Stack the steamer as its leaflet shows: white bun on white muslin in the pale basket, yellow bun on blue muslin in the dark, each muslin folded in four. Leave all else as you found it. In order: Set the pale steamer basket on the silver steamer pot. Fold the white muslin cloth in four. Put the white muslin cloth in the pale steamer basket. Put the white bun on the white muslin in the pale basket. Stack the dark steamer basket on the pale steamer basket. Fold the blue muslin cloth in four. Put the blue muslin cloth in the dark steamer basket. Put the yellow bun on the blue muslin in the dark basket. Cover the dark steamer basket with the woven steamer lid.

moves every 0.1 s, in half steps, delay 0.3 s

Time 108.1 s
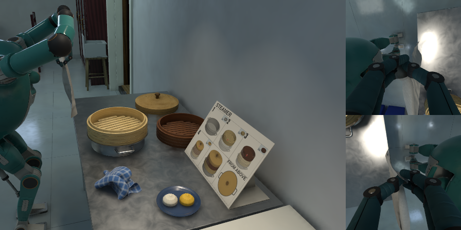C525 R363606612484599494408483465000t500495646i512502646m488505648e389568545 L339606676484598494596517520000t500504644i512502645m488500646e312573740

hold
hold
R502520501 L500520500
R504544499 L502544501
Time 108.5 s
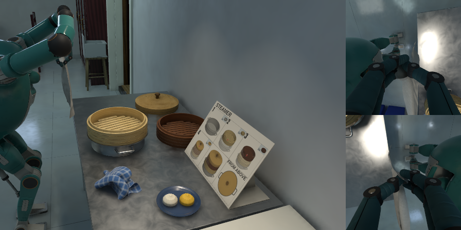C525 R363606612484599494408483465000t500495646i512502646m488505648e389568545 L339606676484598494596517520000t500504644i512502645m488500646e312573740

R506568500 L505570504
R508586501 L505588506
R508600501 L505598506e497538516
R509604499e506526495 L505604506e498540512
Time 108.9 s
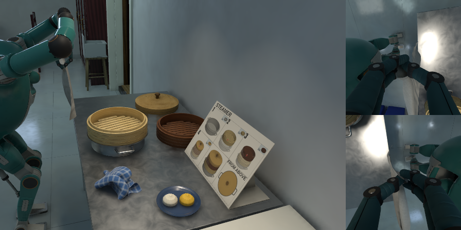C525 R364611612484599494408483465000t500495646i512502646m488505648e390570545 L340611676484598494596517520000t500504644i512502645m488500646e312575741

R509606499e513544498 L505606504e499522508
R511606499501500498500e513538500 L506606506e505552510
R516606501e515558505 L514602509501500496500e510568509
R525598506502500494500 L522600511502500494500e510556503
